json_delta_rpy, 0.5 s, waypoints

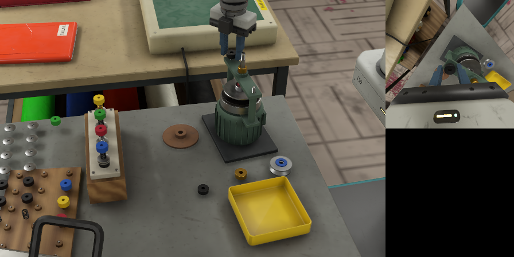R 558 -43 219, 0 1 -100, -68 73 0, 34. Base. Camera 920 1184 1020, -16 -75 -64, -98 21 0

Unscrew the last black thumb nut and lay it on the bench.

{"arm": {"position": {"x": 0.0, "y": 0.2, "z": -0.2}, "rotation": {"roll": 0.0, "pitch": 0.0, "yaw": -17.8}, "grip": 0.00}}
